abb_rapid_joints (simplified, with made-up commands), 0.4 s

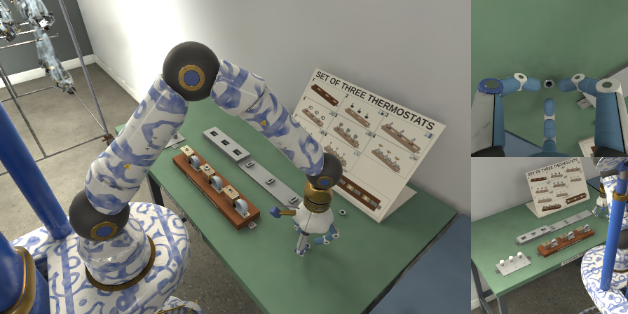R joints 1 35 -24 105 19 44 -64, 491 -152 870, 0 0 -100, 87 49 0, 30, tips 0 -23 133, 20 12 132, -20 12 133. Torso joints 512. Base. Camera 124 -490 1559, 34 68 -65, 89 -46 -2
MoveAbsJ [0.9,34.9,-23.7,105.1,19.0,44.0,-63.9], v10, fine, tool0;
g_MoveTo 30.3;
Set_thumb [0.0,-23.3,132.6];
Set_index [19.5,11.5,132.4];
Set_middle [-20.3,11.7,132.5];
Set_torso [512.4];
Set_base [0.0,0.0,0.0];

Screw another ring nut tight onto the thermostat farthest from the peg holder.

MoveAbsJ [1.9,37.1,-22.4,105.6,20.0,41.2,-64.8], v60, fine, tool0;
g_MoveTo 30.5;
Set_thumb [0.0,-23.5,132.6];
Set_index [19.6,11.6,132.4];
Set_middle [-20.4,11.7,132.5];
Set_base [0.0,-0.1,0.0];
